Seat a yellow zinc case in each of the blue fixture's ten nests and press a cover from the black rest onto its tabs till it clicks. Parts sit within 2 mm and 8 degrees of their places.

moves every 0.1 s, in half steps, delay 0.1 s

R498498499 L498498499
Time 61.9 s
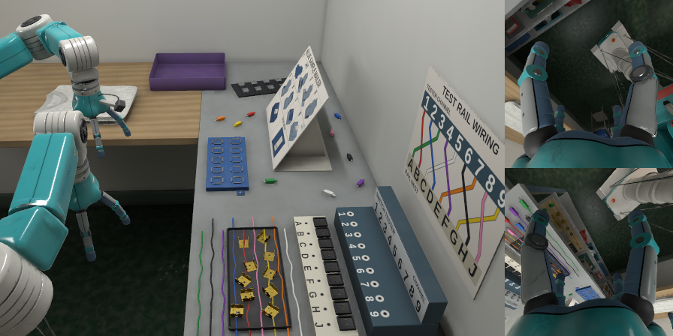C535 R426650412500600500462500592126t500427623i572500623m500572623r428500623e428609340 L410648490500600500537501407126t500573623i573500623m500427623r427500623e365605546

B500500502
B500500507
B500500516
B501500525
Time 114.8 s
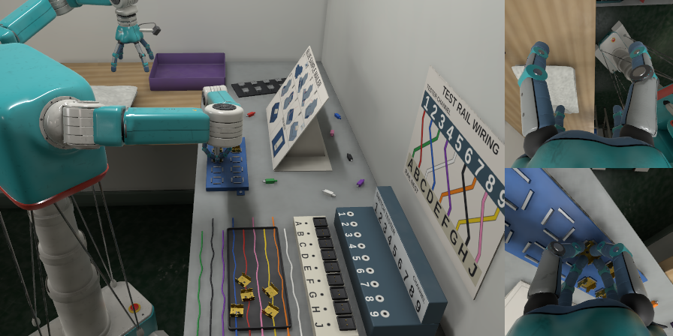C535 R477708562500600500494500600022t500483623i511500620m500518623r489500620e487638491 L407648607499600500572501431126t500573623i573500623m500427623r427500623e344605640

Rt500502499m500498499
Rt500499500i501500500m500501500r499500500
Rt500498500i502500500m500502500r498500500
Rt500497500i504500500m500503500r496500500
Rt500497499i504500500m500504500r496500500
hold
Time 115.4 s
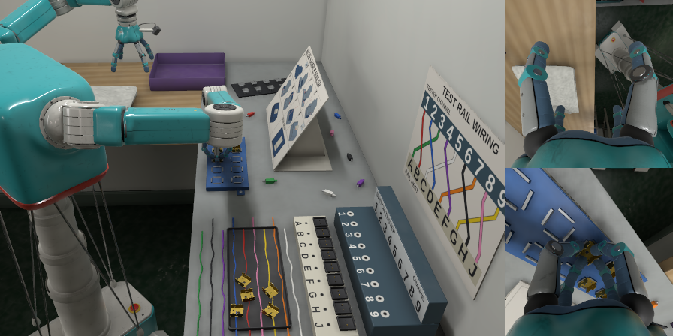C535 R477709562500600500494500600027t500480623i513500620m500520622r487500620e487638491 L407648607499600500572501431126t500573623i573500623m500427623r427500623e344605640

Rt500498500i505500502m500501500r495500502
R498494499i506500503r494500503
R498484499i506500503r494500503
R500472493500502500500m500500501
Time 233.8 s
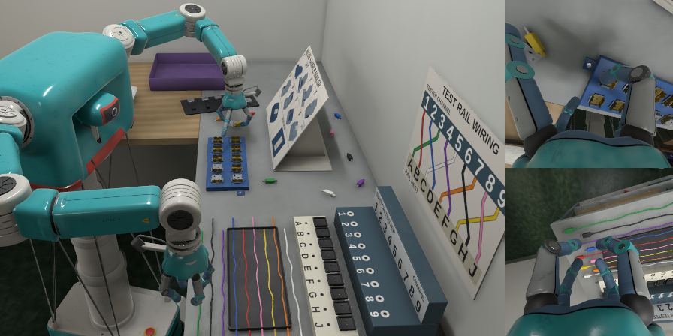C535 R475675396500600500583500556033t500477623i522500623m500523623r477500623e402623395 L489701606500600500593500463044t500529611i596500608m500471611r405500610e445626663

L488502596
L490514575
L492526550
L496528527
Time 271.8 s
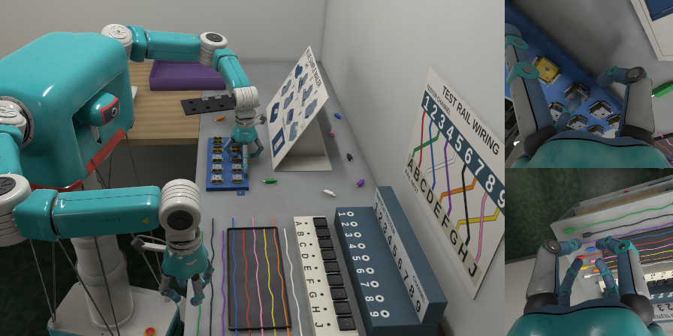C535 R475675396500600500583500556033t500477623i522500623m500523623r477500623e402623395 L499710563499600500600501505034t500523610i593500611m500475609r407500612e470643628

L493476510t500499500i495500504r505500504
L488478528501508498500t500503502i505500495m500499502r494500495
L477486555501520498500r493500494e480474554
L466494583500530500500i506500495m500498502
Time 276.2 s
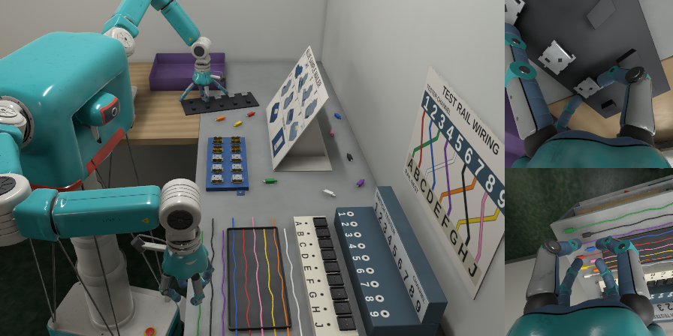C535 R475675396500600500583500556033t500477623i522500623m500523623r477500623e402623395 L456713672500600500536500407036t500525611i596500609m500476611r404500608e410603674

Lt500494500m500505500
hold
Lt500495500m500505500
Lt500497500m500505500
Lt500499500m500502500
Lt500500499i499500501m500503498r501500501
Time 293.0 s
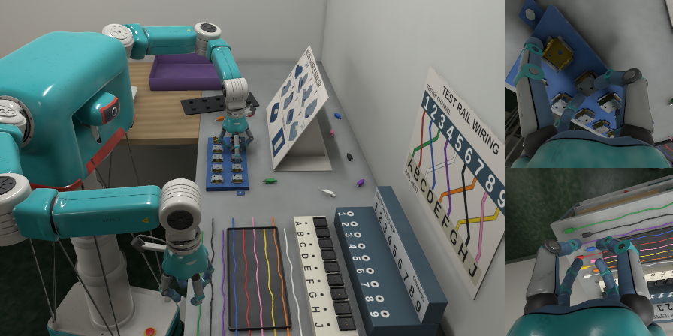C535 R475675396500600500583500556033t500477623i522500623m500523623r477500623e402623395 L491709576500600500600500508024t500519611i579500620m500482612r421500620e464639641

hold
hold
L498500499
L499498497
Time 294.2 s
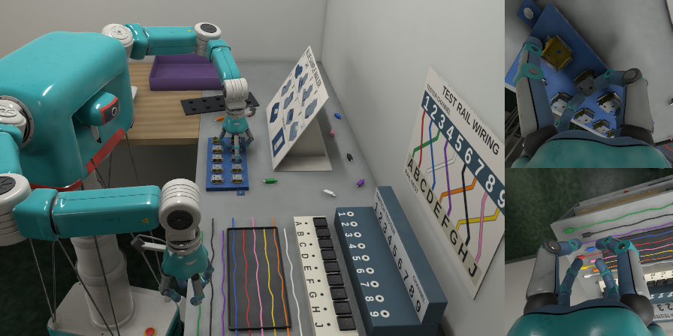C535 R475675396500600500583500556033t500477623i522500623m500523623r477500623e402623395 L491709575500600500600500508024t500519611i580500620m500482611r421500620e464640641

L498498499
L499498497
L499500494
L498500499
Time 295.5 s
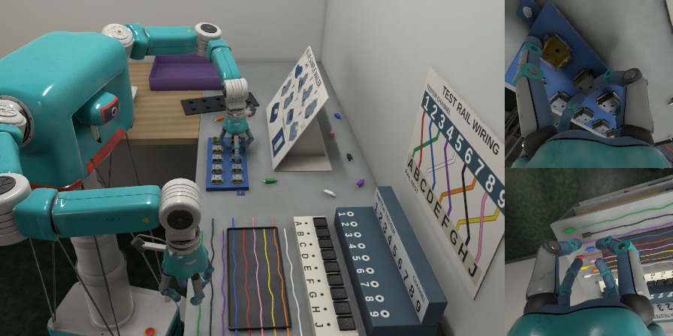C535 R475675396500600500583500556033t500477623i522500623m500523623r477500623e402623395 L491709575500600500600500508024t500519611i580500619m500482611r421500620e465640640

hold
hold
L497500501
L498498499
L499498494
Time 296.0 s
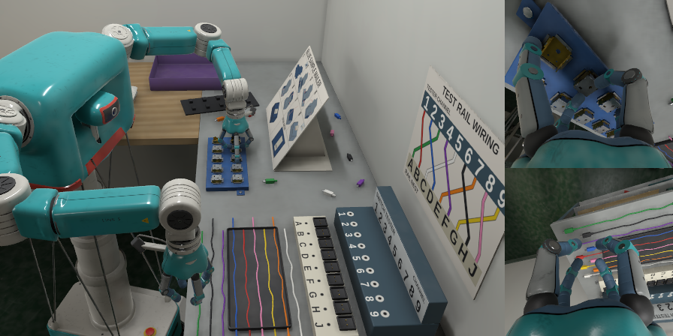C535 R475675396500600500583500556033t500477623i522500623m500523623r477500623e402623395 L491709575500600500600500508024t500519611i580500619m500482611r421500620e464640641

hold
L498500499
L499502502
L498502503
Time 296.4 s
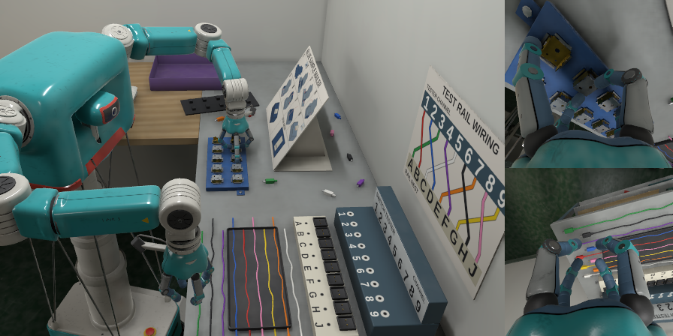C535 R475675396500600500583500556033t500477623i522500623m500523623r477500623e402623395 L491709575500600500600500508024t500519611i581500619m500482611r421500620e465640640

hold
hold
L499498502
L498494503
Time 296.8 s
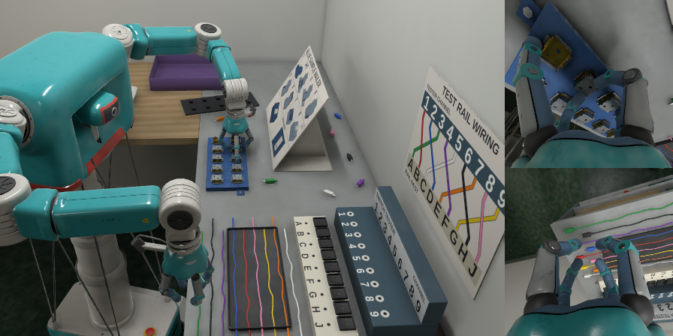C535 R475675396500600500583500556033t500477623i522500623m500523623r477500623e402623395 L491709575500600500600500508024t500519611i580500619m500482612r421500620e464640641

L498490503
L499484502
L499484502
L499486502
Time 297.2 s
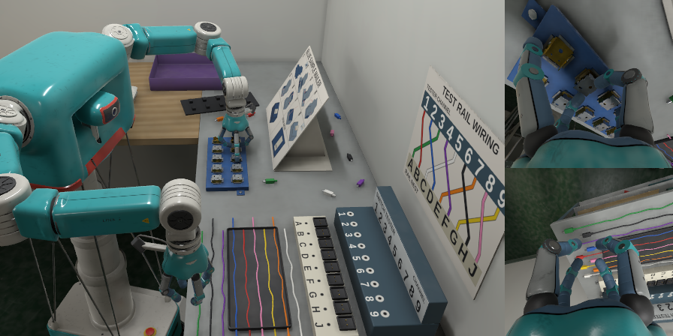C535 R475675396500600500583500556033t500477623i522500623m500523623r477500623e402623395 L491707576500600500600500509024t500519611i579500620m500482612r421500620e464638641

hold
hold
L497496501
hold
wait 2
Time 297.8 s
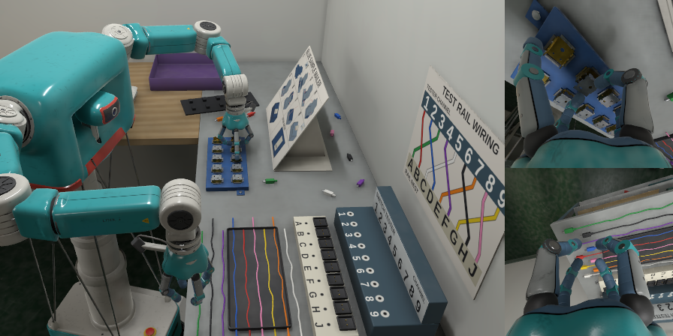C535 R475675396500600500583500556033t500477623i522500623m500523623r477500623e402623395 L491706576500600500600500508024t500519611i579500620m500482612r421500620e464638642

L498500499500502500500
L499502497500504500500
L498506499
L498508499
L497506501
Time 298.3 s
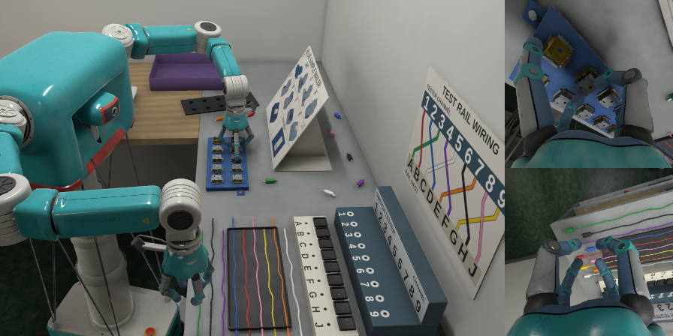C535 R475675396500600500583500556033t500477623i522500623m500523623r477500623e402623395 L491708575500600500600500507024t500519611i579500620m500482612r421500620e464639641

L497504501
L497504501
L497502501
L497500501
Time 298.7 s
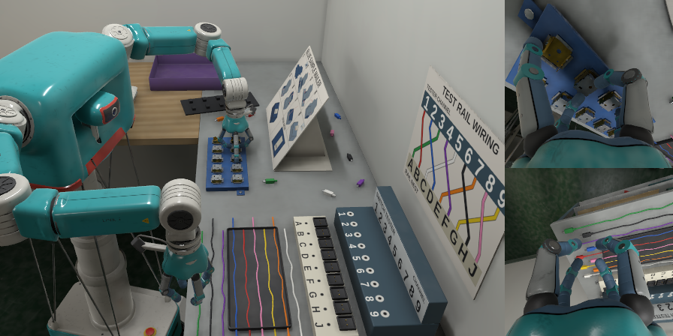C535 R475675396500600500583500556033t500477623i522500623m500523623r477500623e402623395 L491709575500600500600500507024t500519611i579500620m500482612r421500620e464640641

hold
hold
Lt500498499m500503498
L497498501t500499500m500500501
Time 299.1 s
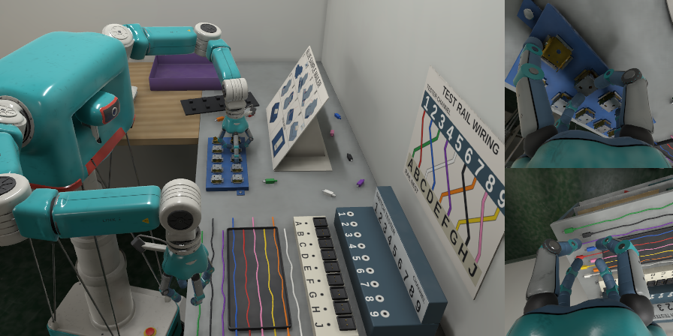C535 R475675396500600500583500556033t500477623i522500623m500523623r477500623e402623395 L491709575500600500600500507024t500519611i580500620m500482612r421500620e464640641

Lt500501500m500498500
Lt500503500m500496500
Lt500504500m500495500
Lt500507500i504500498m500492500r495500498
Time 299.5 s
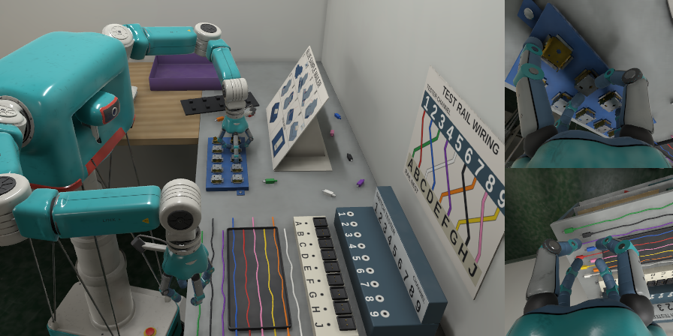C535 R475675396500600500583500556033t500477623i522500623m500523623r477500623e402623395 L491709575499600500600500507028t500521611i580500620m500480612r421500620e464640641

Lt500505500i509500494r489500494
Li512500492r487500492
Li512500492r490500493
Li508500494r493500495
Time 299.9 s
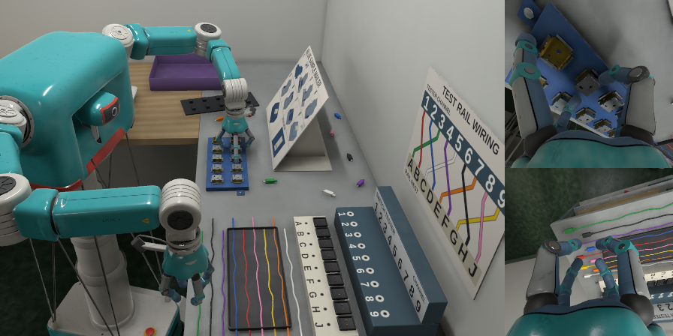C535 R475675396500600500583500556033t500477623i522500623m500523623r477500623e402623395 L491709575500600500600500507040t500527611i589500614m500473612r409500613e464640641

L500494500i505500496
L503490502r498500498
L514490505r497500497
L528492505500502500500
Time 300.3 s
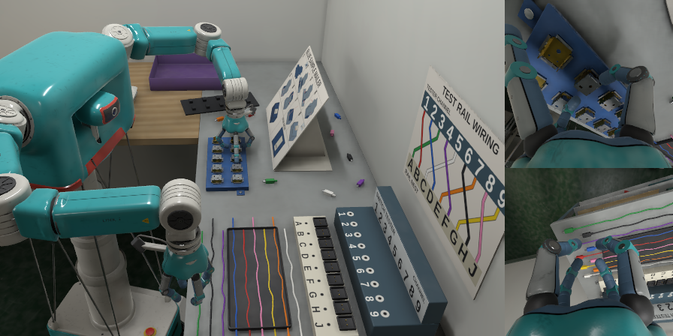C535 R475675396500600500583500556033t500477623i522500623m500523623r477500623e402623395 L492708576500600500600500507041t500527611i596500609m500473612r406500611e464639641

L531498504
L523506506500502500500r498500498
L511514505
L502522501
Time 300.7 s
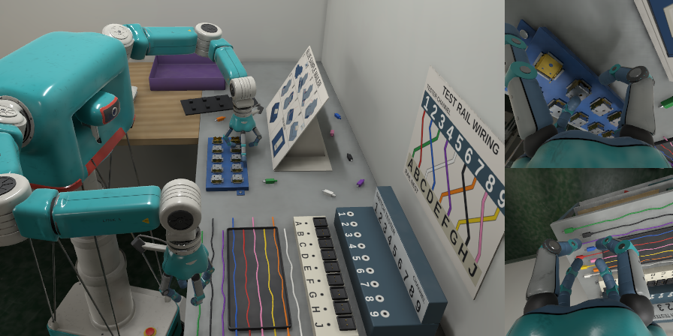C535 R475675396500600500583500556033t500477623i522500623m500523623r477500623e402623395 L497709577499600500600501505041t500527611i596500608m500473612r406500611e465639640

L499524502m500500501
Lr498500498
L502516501501500498500m500498505
Lm500497506
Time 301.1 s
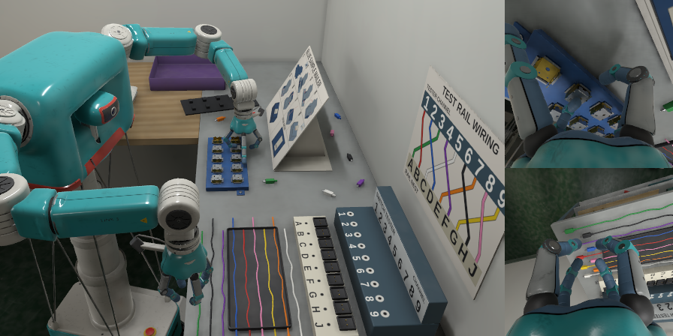C535 R474675396500600500583500556033t500477623i522500623m500523623r477500623e402623395 L497711577499600500600501505039t500527611i596500608m500475607r407500612e465641639

Lm500497507r498500498
L501510503t500498499m500496505r496500497
L501502503t500496498i498500502m500500503r497500498
L501494503t500495498i495500504m500501502r501500500
L501488503i495500504m500502502r503500503
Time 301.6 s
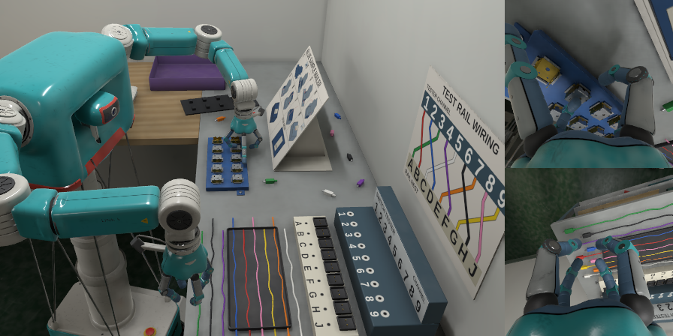C535 R475675396500600500583500556033t500477623i522500623m500523623r477500623e402623395 L498710577499600500600501505037t500525610i595500609m500474608r406500611e465640639

L497480505i495500504m500503501r505500504
L496476509t500498500i495500504m500503500r505500504
L494480530500508500500t500502502i505500496m500498502r494500495
L490486561500524500500t500503502m500498502r493500494
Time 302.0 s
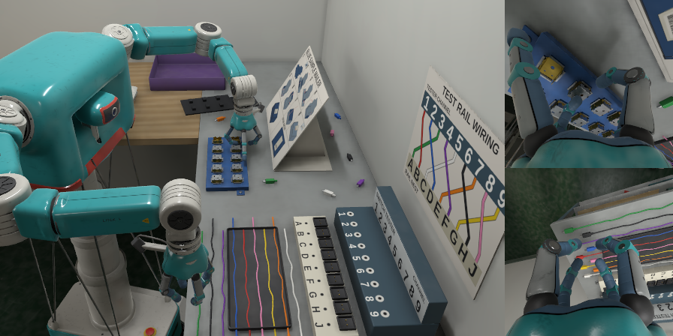C535 R475675396500600500583500556033t500477623i522500623m500523623r477500623e402623395 L498707578500600500600500505031t500522609i590500614m500477609r411500615e465638641

L486492589500534500500r494500495
L481494610498540499500r497500497
L479496624500542500500
Re500502500 L479498628501544498500r499500499e429456570
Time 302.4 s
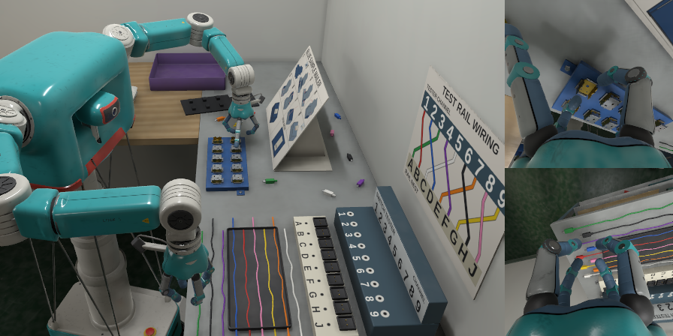C535 R475675396500600500583500556033t500477623i522500623m500523623r477500623e402623395 L495706596500600500598500481036t500525611i596500609m500475611r405500609e455633654

L479498631500546500500
L479498631500548500500
L480498629500548500500
L480498629500548500500
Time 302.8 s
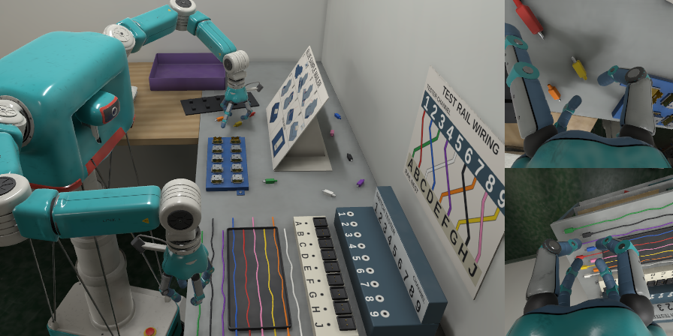C535 R475675396500600500583500556033t500477623i522500623m500523623r477500623e402623395 L489706628500600500584500445036t500525611i596500609m500475611r403500608e435622670

L480498629501548498500
L479498631501546498500
L480498629500544500500
L482498623500544500500
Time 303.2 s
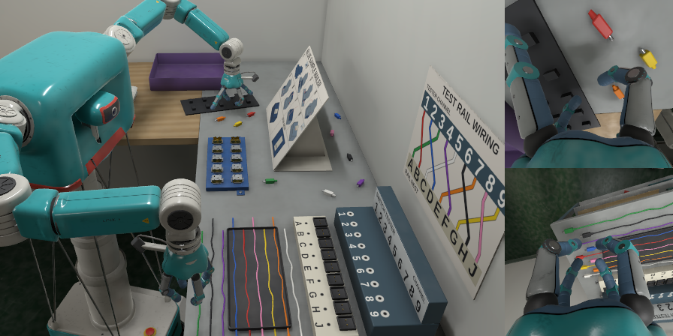C535 R475675396500600500583500556033t500477623i522500623m500523623r477500623e402623395 L485706657500600500560500420036t500525611i596500609m500475611r403500608e423614673

L484500605501540498500
L487506583501532498500
L491512557502522501500
L495516525
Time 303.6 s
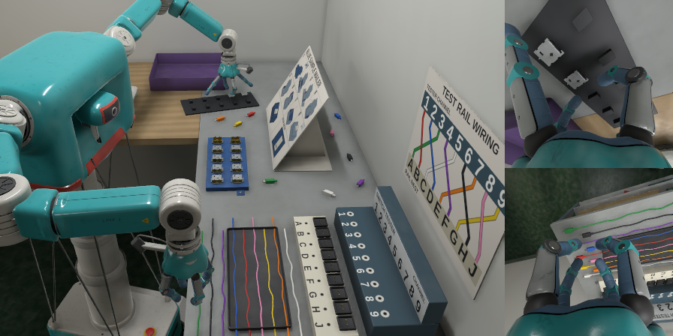C535 R475675396500600500583500556033t500477623i522500623m500523623r477500623e402623395 L481707679500600500537500407036t500525611i596500609m500475611r403500608e421614674

L497512508
hold
hold
hold
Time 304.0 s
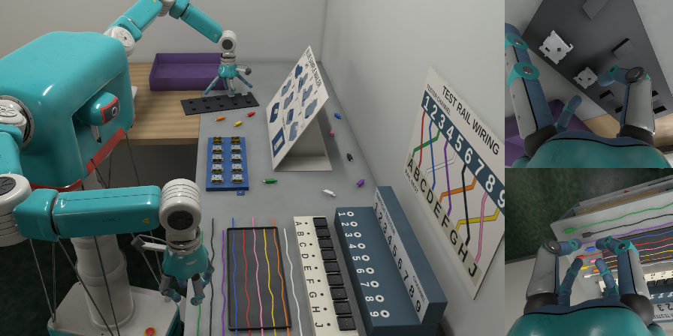C535 R475675396500600500583500556033t500477623i522500623m500523623r477500623e402623395 L481709680500600500534500406036t500525611i596500609m500475611r403500608e421615674

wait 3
L503502499
L508504498
L508504498
hold
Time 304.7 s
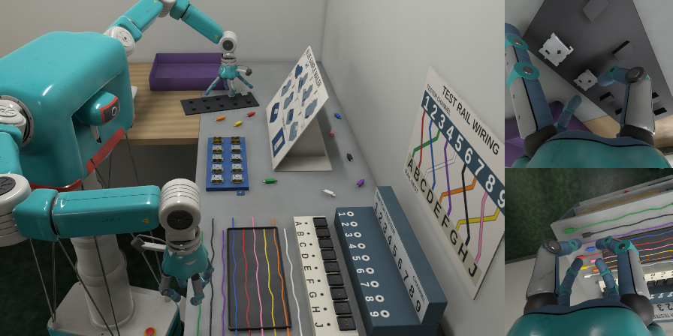C535 R475675396500600500583500556033t500477623i522500623m500523623r477500623e402623395 L482710680500600500534500406036t500525611i596500609m500475611r403500608e422616674

L500498500
L500498500
hold
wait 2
L497504501
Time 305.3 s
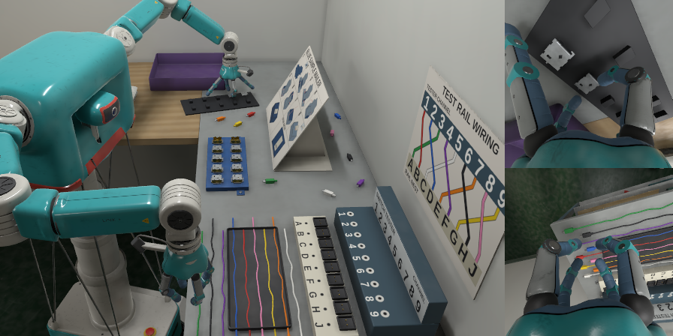C535 R475675396500600500583500556033t500477623i522500623m500523623r477500623e402623395 L483710680500600500534500406036t500525611i596500609m500475611r403500608e423616674

L499512502
L499512502
L500508500
hold
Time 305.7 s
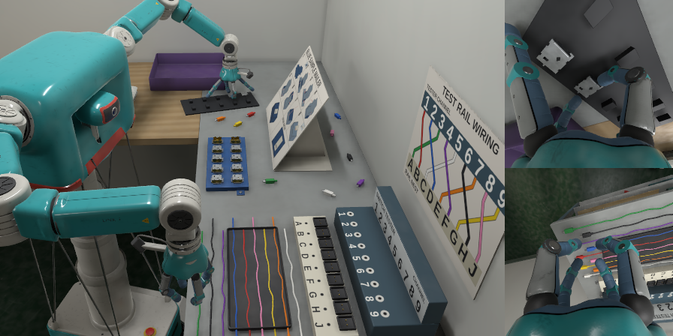C535 R475675396500600500583500556033t500477623i522500623m500523623r477500623e402623395 L483713680500600500534500406036t500525611i596500609m500475611r403500608e424618674

hold
L497498501
hold
Lt500496500m500504500
Lt500495500m500505500
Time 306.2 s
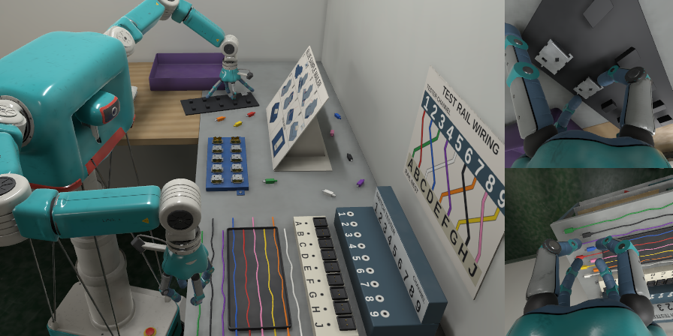C535 R475675396500600500583500556033t500477623i522500623m500523623r477500623e402623395 L483713680500600500534500406036t500525611i596500609m500475611r403500608e424618674

Lt500495500m500505500
Lt500496500m500505500
Lt500497500m500505500
Lt500501499m500502499r501500501
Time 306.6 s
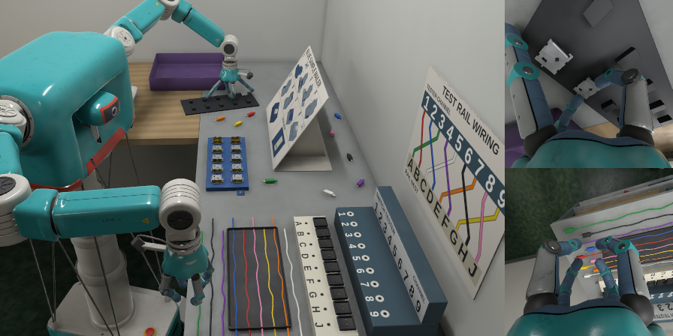C535 R475675396500600500583500556033t500477623i522500623m500523623r477500623e402623395 L483713680500600500534500406026t500519612i596500609m500480612r403500608e424618674

Lt500499497i498500502m500505496r504500504
Li495500504r505500504
L500496500t500496498i494500505m500505497r505500504
L500486500t500496499i494500504m500504499r505500504
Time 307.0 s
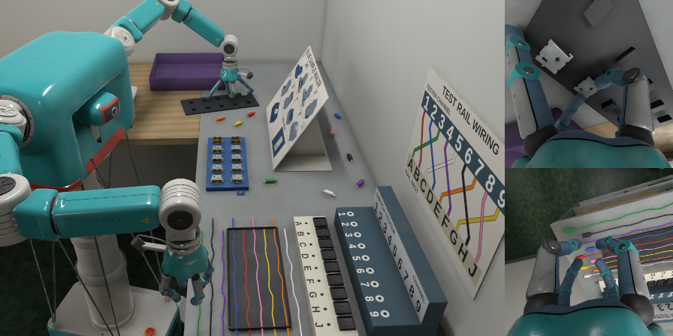C535 R475675396500600500583500556033t500477623i522500623m500523623r477500623e402623395 L483713680500600500534500406024t500520610i592500612m500482610r408500612e423618674

L499472497498496499500i495500504r505500504
L495458482498484499500i494500504r506500504
L494454459500470500500i495500504m500505498
L492468427500462500500i497500502r504500502
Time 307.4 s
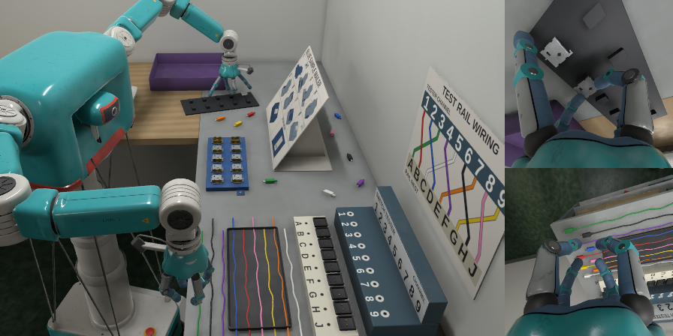C535 R475675396500600500583500556033t500477623i522500623m500523623r477500623e402623395 L482706676500600500546500411024t500519611i585500617m500482611r415500617e421613674

L489484398500458500500r504500502
L486494385499454502500i501500499r505500503
L488498378499452502500i500500499
L488498376499450502500i499500500
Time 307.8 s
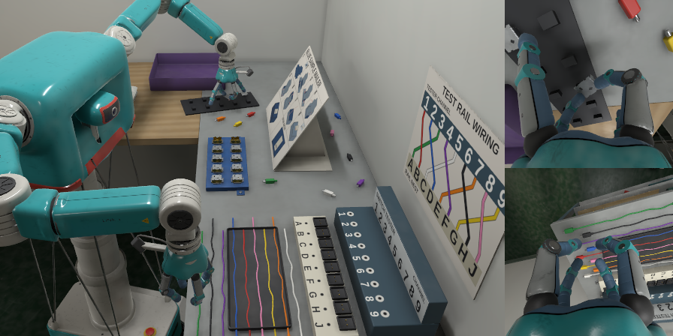C535 R475675396500600500583500556033t500477623i522500623m500523623r477500623e402623395 L480704651500600500573500431024t500519611i584500618m500482611r419500619e422613674

L488498378500448500500i497500502e539522488
L488498378500448500500i495500503
L486496377499448502500
L485498379499450502500i498500501
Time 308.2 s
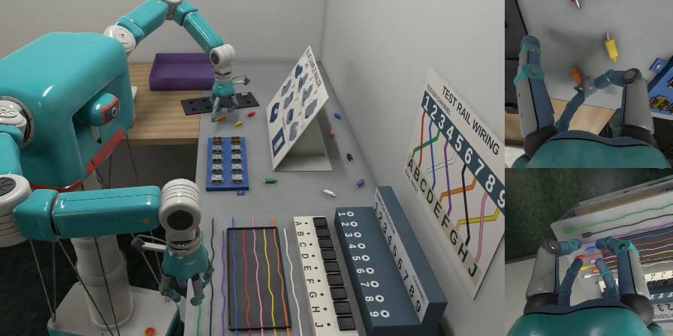C535 R475675396500600500583500556033t500477623i522500623m500523623r477500623e402624395 L478704624500600500593500464024t500519611i580500620m500482611r420500620e432619670

L487498380500452500500
L488498386500454500500
L489498396500456500500
L491502414498464499500
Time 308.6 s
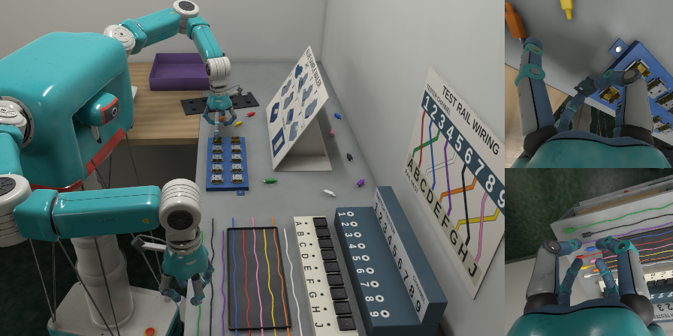C535 R475675396500600500583500556033t500477623i522500623m500523623r477500623e402624395 L476704598500600501600500498024t500519611i580500620m500482611r420500620e447630662

L492506437498472499500
L495508465500484500500e526516472
L497510486
L498506496
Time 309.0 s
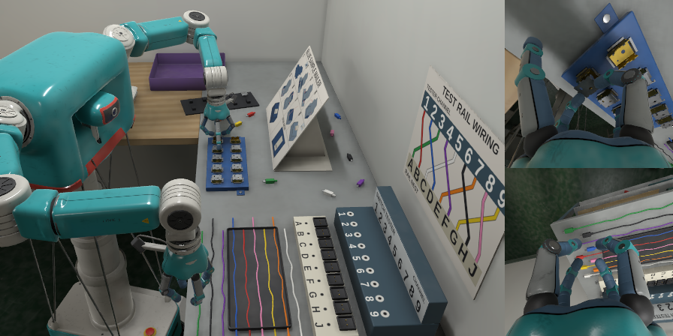C535 R475675396500600500583500556033t500477623i522500623m500523623r477500623e402624395 L476706589500600501599500511024t500519611i580500620m500482611r420500620e454634656

hold
hold
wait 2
L498500499
L498504499500502500500
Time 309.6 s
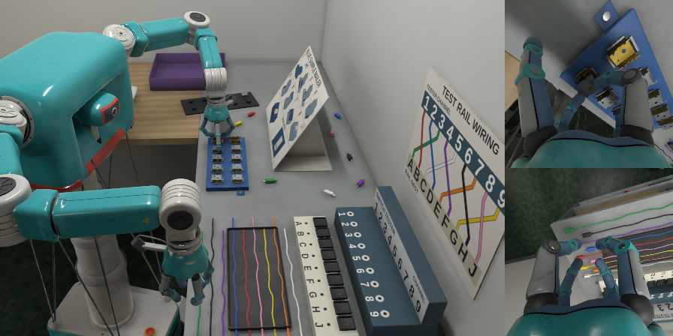C535 R475675396500600500583500556033t500477623i522500623m500523623r477500623e402624395 L475707589500600500599500511024t500519611i580500620m500482611r420500620e454635655

L498506499
L497508501
L497508501
L497506501
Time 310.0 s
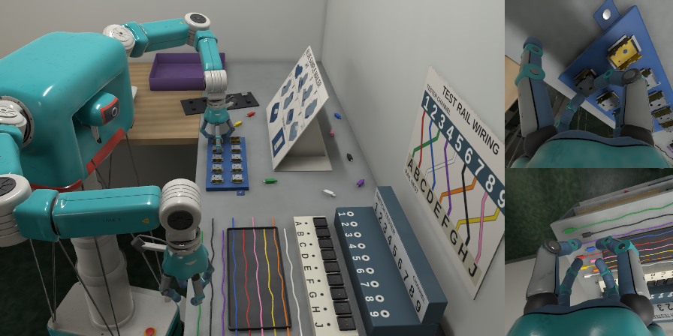C535 R475675396500600500583500556033t500477623i522500623m500523623r477500623e402624395 L475709589500600500600500510024t500519611i580500620m500482611r420500620e454636655

L497504501
L497502501
hold
hold
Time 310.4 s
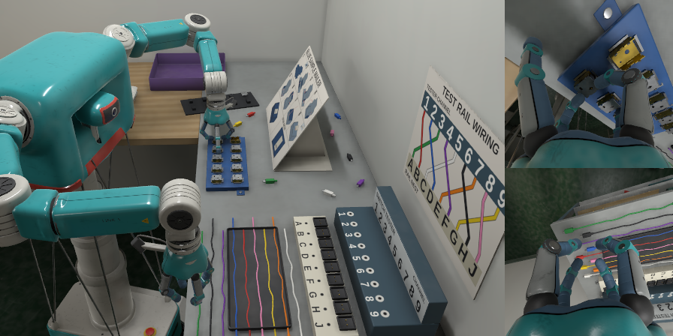C535 R475675396500600500583500556033t500477623i522500623m500523623r477500623e402624395 L475709589500600500600500510024t500519611i580500620m500482611r420500620e454636655

hold
L497500501
L496498502
hold
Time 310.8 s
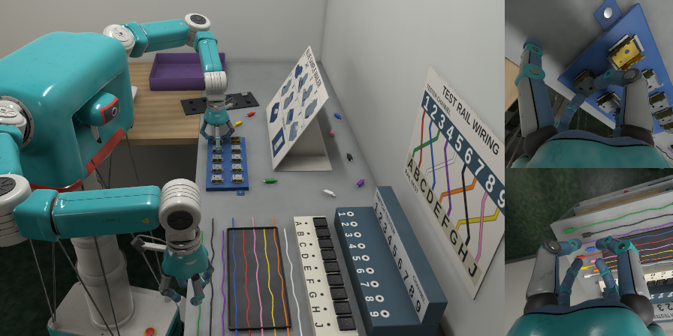C535 R475675396500600500583500556033t500477623i522500623m500523623r477500623e402624395 L475709589500600500600500510024t500519611i580500620m500482611r420500620e454636655

hold
L497500501
hold
L497500501
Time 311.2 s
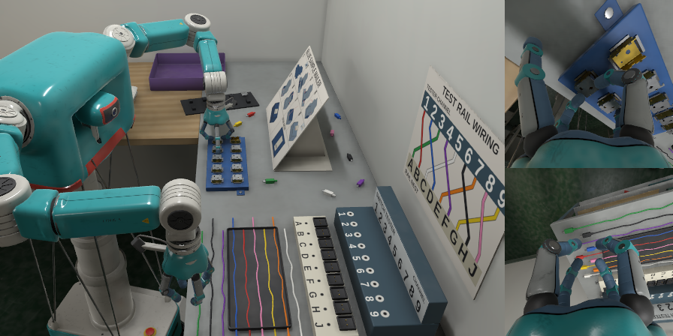C535 R475675396500600500583500556033t500477623i522500623m500523623r477500623e402624395 L475710589500600500600500510024t500519611i580500620m500482611r420500620e454636655

hold
hold
L499498502
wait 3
L498498499t500498499m500503499
Lt500499500m500501500
L497498501t500501500m500499500
Lt500503500m500497500
Lt500504500m500496500
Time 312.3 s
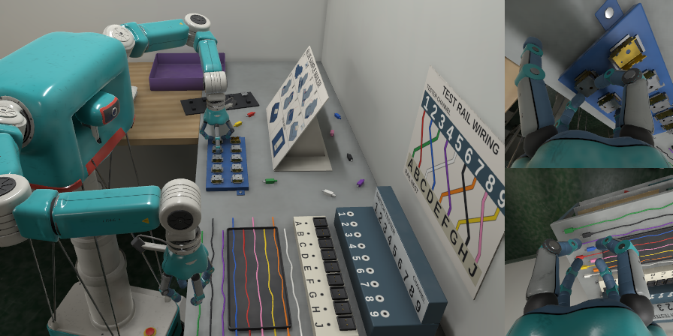C535 R475675396500600500583500556033t500477623i522500623m500523623r477500623e402624395 L475710589500600500600500510026t500521611i580500620m500482611r420500620e454636655

Lt500506500i503500498m500492500r497500498
Li509500494r490500494
Li511500493r489500493
Li511500492r489500492
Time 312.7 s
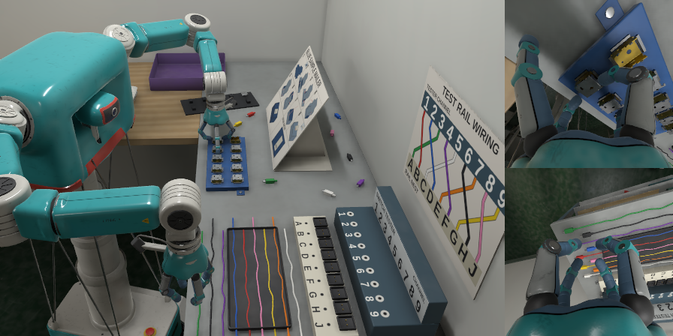C535 R475675396500600500583500556033t500477623i522500623m500523623r477500623e402624395 L475710589500600500600500510038t500526611i587500616m500474611r413500616e454636655

Li508500494r492500494
L497496501i506500496r494500495
L496492499
L488490499500502500500r495500495
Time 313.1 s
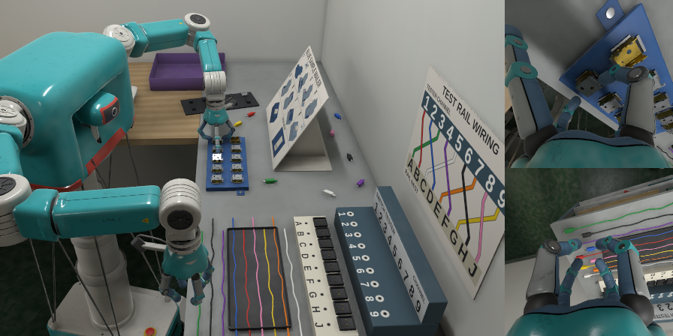C535 R475675396500600500583500556033t500477623i522500623m500523623r477500623e402624395 L474709589500600500600500510040t500527611i596500609m500474611r406500610e453636656

L476490500500504500500i501500499r497500497
L469496503500506500500
L474504502500506500500
L484512502500504500500
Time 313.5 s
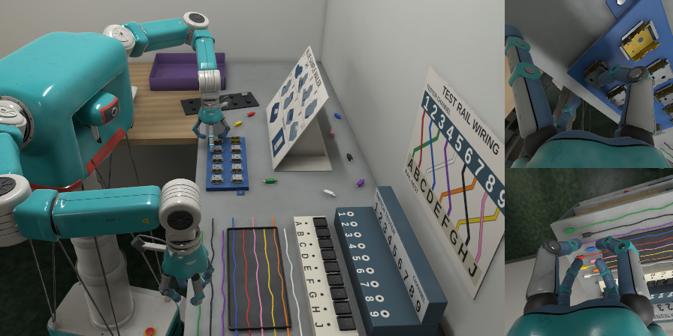C535 R475675396500600500583500556033t500477623i522500623m500523623r477500623e402624395 L469709589500600500600500506040t500527611i595500610m500474611r405500610e452636657

L492522502
L494526501
Lt500501503
Lt500502505
